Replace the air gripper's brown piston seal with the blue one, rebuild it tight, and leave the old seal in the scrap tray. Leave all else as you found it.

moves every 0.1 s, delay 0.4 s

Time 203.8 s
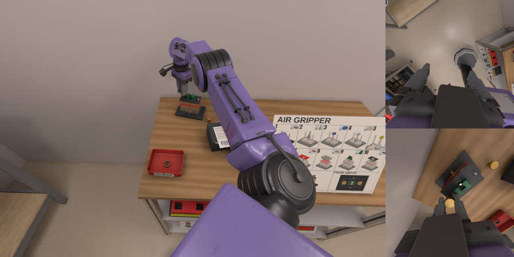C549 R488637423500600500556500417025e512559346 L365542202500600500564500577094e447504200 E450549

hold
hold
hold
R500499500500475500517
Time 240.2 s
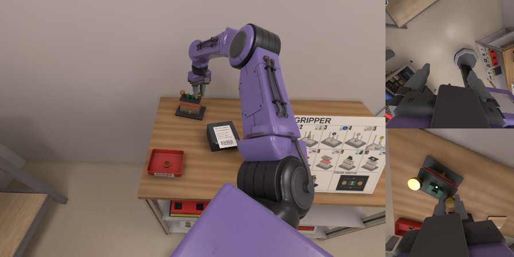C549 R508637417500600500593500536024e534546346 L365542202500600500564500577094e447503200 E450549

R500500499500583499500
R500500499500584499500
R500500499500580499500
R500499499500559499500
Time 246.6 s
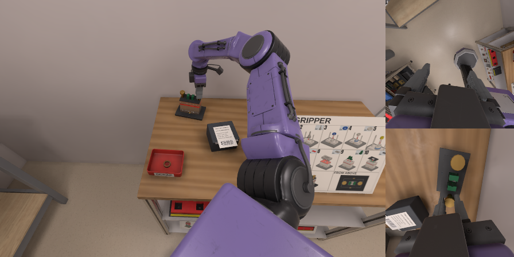C549 R508637417500600500496500600024e543551347 L365542202500600500564500577094e447504200 E450549

R500500499500584499500
R500500499500584499500
R500500499500584499500e479494496
R500500499500583499500
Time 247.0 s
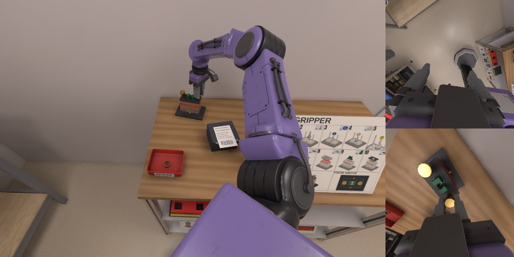C549 R508636417500600500569500572024e538547346 L365542202500600500564500577094e447504200 E450549

R500500499500583499500
R500500499500583499500
R500499499500584499500
R500499499500584499500
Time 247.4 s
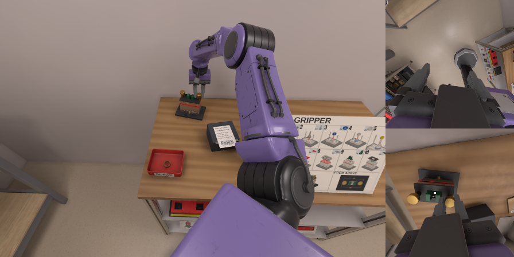C549 R508637417500600500600500491024e531545345 L365542202500600500564500577094e447503200 E450549

R500499499500580499500
R500499499500558499500
R500499499500534500500
hold
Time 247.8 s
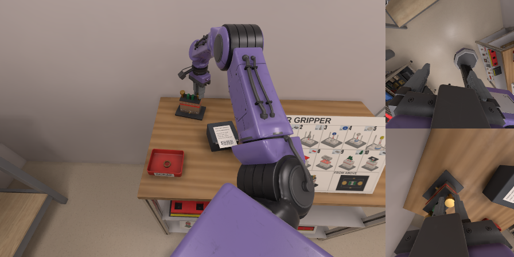C549 R508637417500600500555500417024e525544344 L365542202500600500564500577094e447503200 E450549

hold
hold
hold
R500499499500475500518
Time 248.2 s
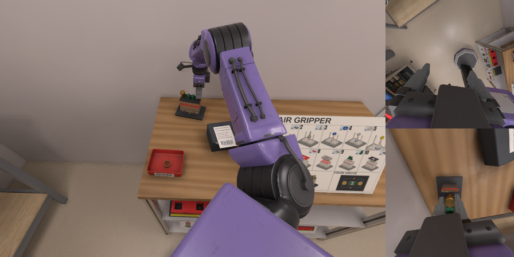C549 R508637417500600500489500401024e519544342 L365542202500600500564500577094e447504199 E450549

R500499499500450500500
R500499500500429500500
R500500500500421500500
R500500501500418500500
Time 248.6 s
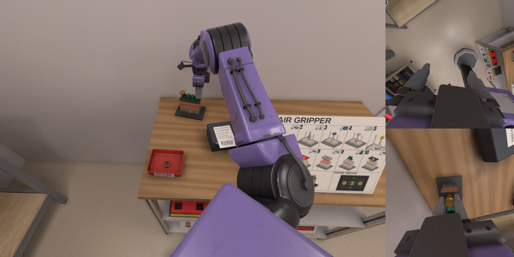C549 R508637417500600500484500401024e519544342 L365542202500600500564500577094e447503199 E450549

R500500500500417500500e525502505
R500499500499417500500
R500499500499417500500
R500499500500417501500
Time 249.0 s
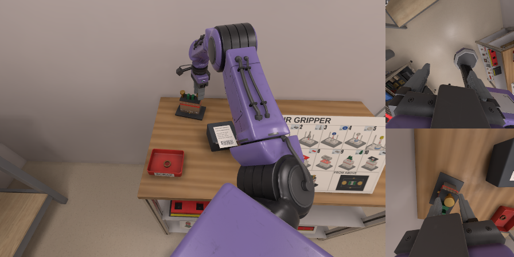C549 R508636417500600500544500410042e523544344 L365543202500600500564500577094e447504200 E450549

R500500500500417501500
R500500500500417501500
R500500500500417500500
R500500500500417500500
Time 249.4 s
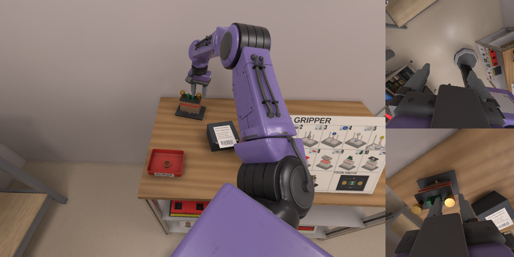C549 R508636417501600500597499477042e530545345 L365542202500600500564500577094e447504200 E450549

R500500500500417500500
R500500500500416500500e519513504
R500500500500425500474
R501500500500466500500
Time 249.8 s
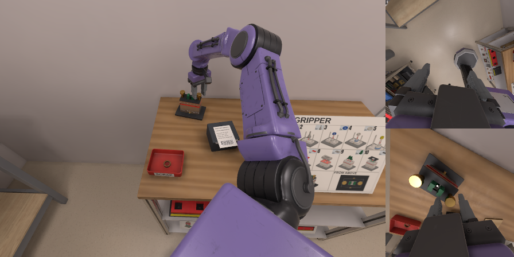C549 R508636417500600499579500562042e537547346 L365542202500600500564500577094e447504200 E450549

R501500500500515500500
R500500499500553500500
R500500499500573500500
R500500499500581500500e484490497
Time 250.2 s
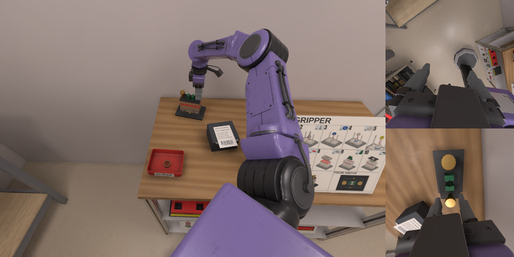C549 R508637417500600499502501600030e543550347 L365542202500600500564500577094e447504200 E450549

R500500499500584499500
R500500499500584499500
R500500499500584499500
R500500499500584499500
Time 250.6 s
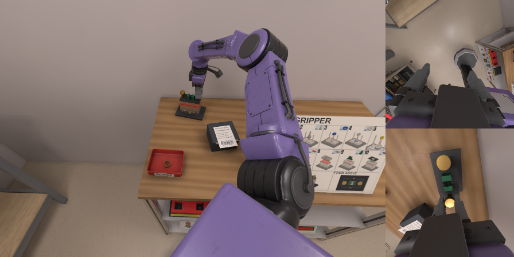C549 R508637417500600499531501595025e541549347 L365543202500600500564500577094e447504200 E450549

R500500499500584499500
R500499499500584499500
R500499499500584499500e479496496
R500499499500584499500
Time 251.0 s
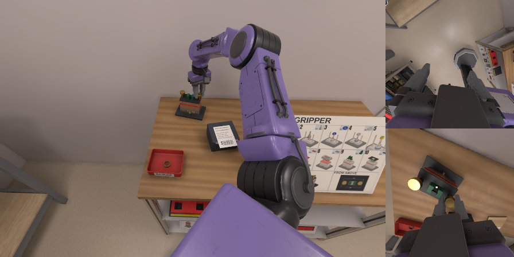C549 R508636417500600500593500536025e535546346 L365542202500600500564500577094e447503200 E450549

R500499499500584499500
R500499499500584499500
R500499499500575499500
R500499499500534499500
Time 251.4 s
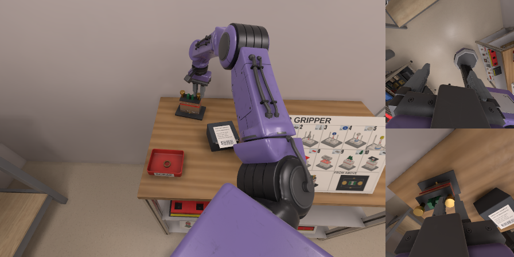C549 R508637417500600500586500449025e528544344 L365542202500600500564500577094e447503199 E450549

R500499499500485500517
R500499499500446500500
R500499500500427500500
R500500500500420500500
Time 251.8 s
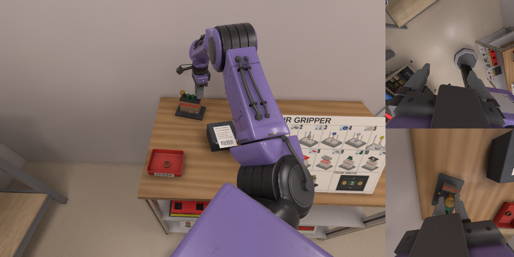C549 R508637417500600500515500401025e521544343 L365542202500600500564500577094e447503200 E450549

R500500501500418500500
R500500500500417500500
R500500500500416500500
R500499500500416500500e525507505
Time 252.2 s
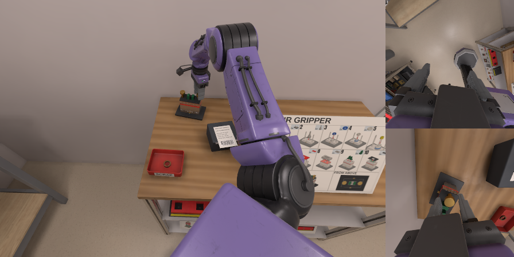C549 R508637417500600500544500410042e524544343 L365542202500600500564500577094e447504200 E450549

R500499500500417500500
R500499500500417500500
R500500500500417500500
R500500500500417500500
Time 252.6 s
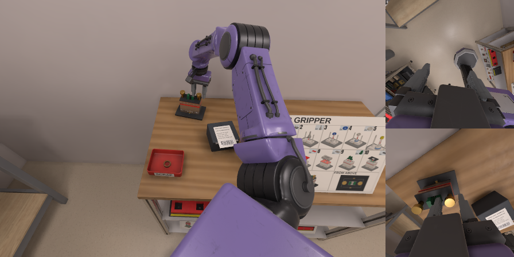C549 R508637417500600500597500477042e530544345 L365542202500600500564500577094e447504200 E450549

R500500500500417500500
R500499500500417500500
R500500500500425500474
R500500500500466500500e509507502
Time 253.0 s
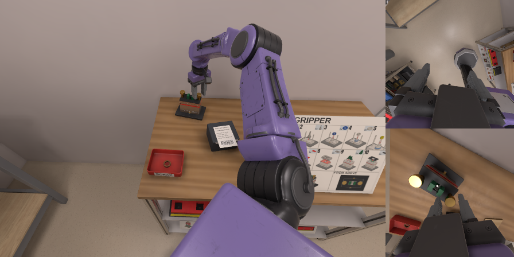C549 R508636417500600500579500562042e537547346 L365542202500600500564500577094e447504200 E450549

R501500500500514500500
R500500499500553500500
R500500499500573500500
R500500499500581500500
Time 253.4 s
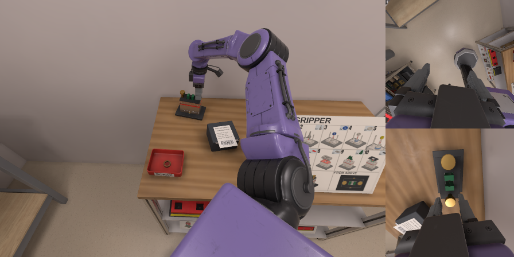C549 R508636417500600500502500600030e542550347 L365542202500600500564500577094e447504200 E450549

R500500499500583500500
R500500499500584499500
R500500499500584499500e480492497
R500500499500584499500
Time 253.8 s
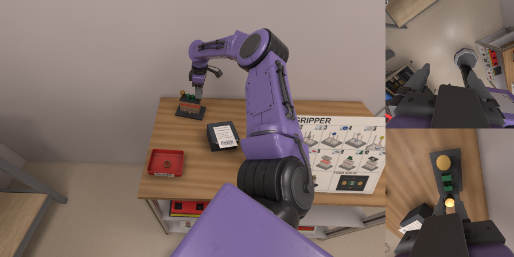C549 R508636417500600500531500595024e541549347 L365543202500600500564500577094e447504200 E450549

R500500499500584499500
R500500499500584500500
R500500499500584499500
R500500499500584499500
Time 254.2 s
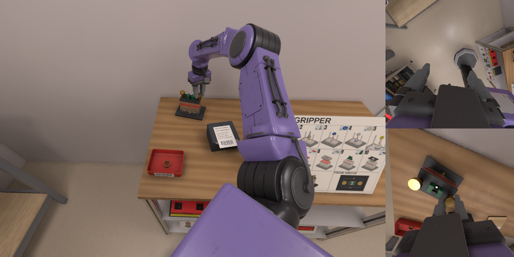C549 R508637417500600500593500536024e535546346 L365543202500600500564500577094e447504200 E450549

R500500499500584499500
R501500500500584500500
R501500500500580500500
R501500500500560500500
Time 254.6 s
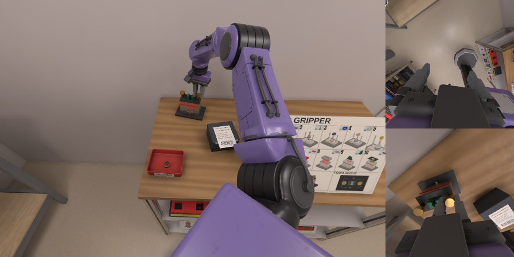C549 R508637417500600500586500449024e528544344 L365543202500600500564500577094e447504200 E450549

hold
hold
R500500499500506500500
hold
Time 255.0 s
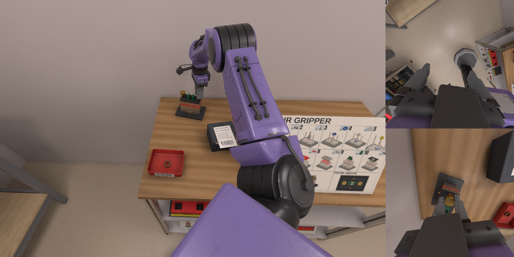C549 R508637417500600500516500401025e522544343 L365543202500600500564500577094e448504200 E450549

hold
hold
R501500499500514500500
R501500499500525500500
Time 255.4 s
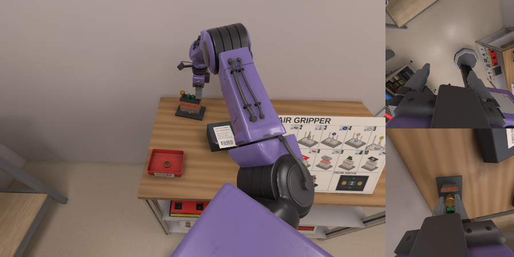C549 R508637417500600500486500401024e519544343 L365543202500600500564500577094e447504200 E450549

R500500499500526500500
hold
hold
hold
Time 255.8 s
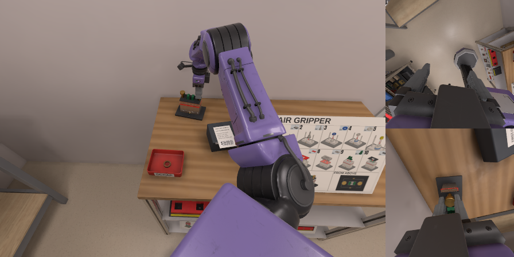C549 R508637417500600500483500401024e519544342 L365543202500600500564500577094e447504200 E450549

hold
hold
R500500499499515500500
R500500499499526500500
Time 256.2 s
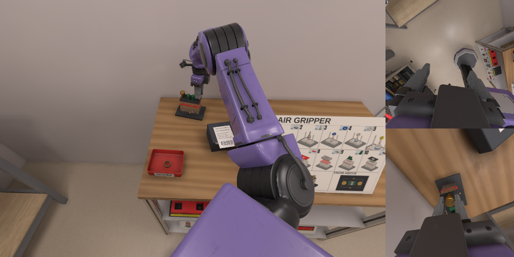C549 R508637417500600500463500407025e517544342 L365543202500600500564500577094e447504200 E450549

R500500499500526500500
hold
R500500500500508500500
hold
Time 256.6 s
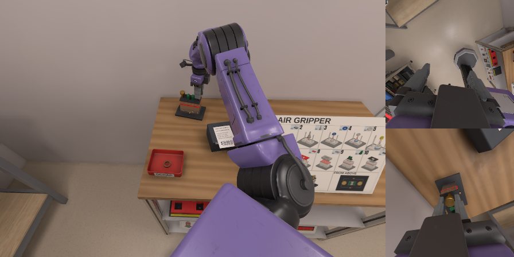C549 R508637417500600500460500408025e517544342 L365543202500600500564500577094e447504200 E450549

hold
hold
R500499499500500500518
hold
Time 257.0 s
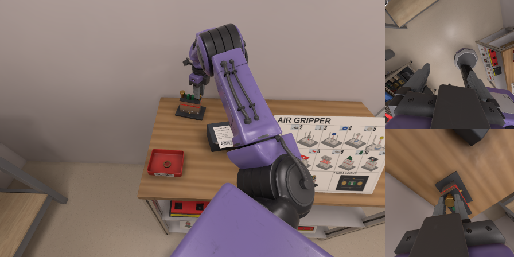C549 R508637417500600500441500419024e516545342 L365543202500600500564500577094e447504200 E450549

hold
R500500500
R500498500
R501486497
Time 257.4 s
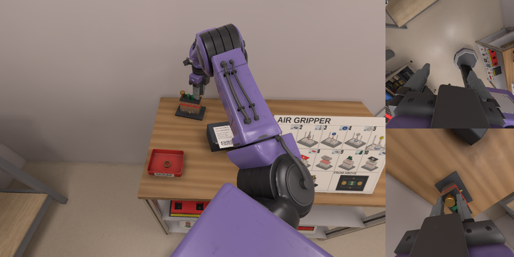C549 R508637417500600500440500420042e516545342 L365543202500600500564500577094e447504200 E450549

R502472493
R503457486
R504447479
R505441475
R505441473
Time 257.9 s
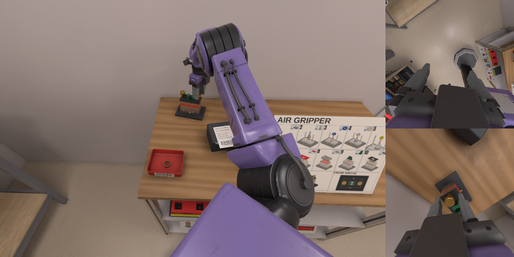C549 R508636417500600500440500420042e516544342 L365543202500600500564500577094e447504200 E450549

R505450476
R504462481
R503477488
hold
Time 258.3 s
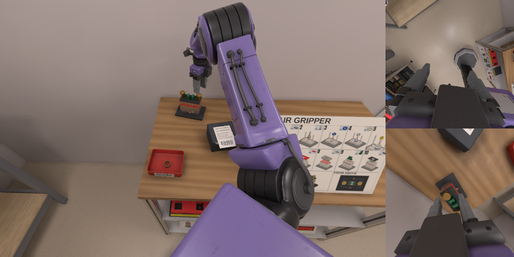C549 R509622412500600500440500420042e517533335 L365543202500600500564500577094e447504200 E450549

hold
hold
hold
hold
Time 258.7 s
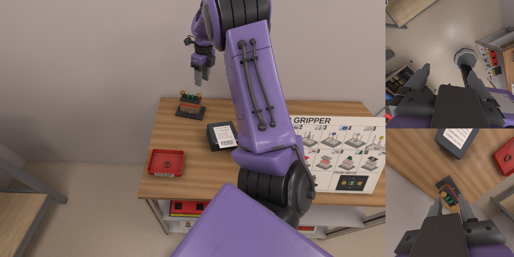C549 R511608406500600501440500420042e518523327 L365543202500600500564500577094e447504200 E450549

hold
hold
hold
hold
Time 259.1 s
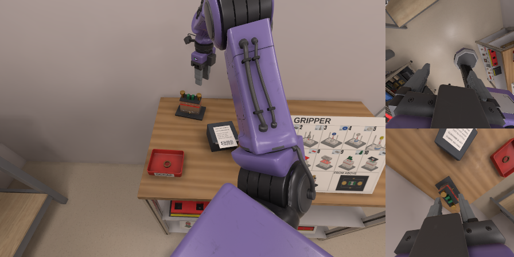C549 R511607405500600500440500420042e518522327 L365543202500600500564500577094e447504200 E450549

hold
hold
hold
hold
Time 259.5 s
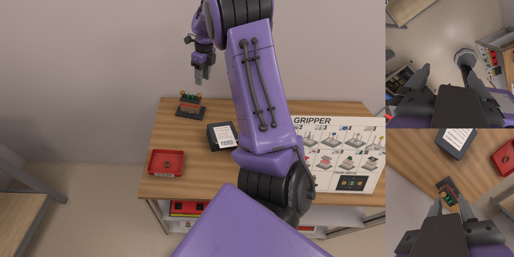C549 R511607405500600500440500420042e518522327 L365543202500600500564500577094e447504200 E450549

hold
hold
hold
hold
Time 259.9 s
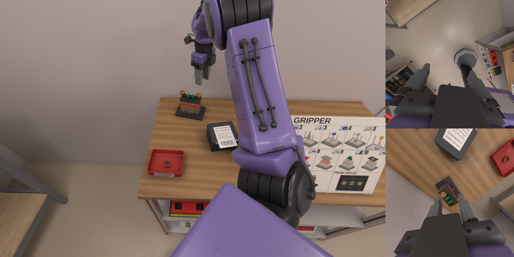C549 R511607405500600500440500420042e518522327 L365543202500600500564500577094e447504200 E450549

done
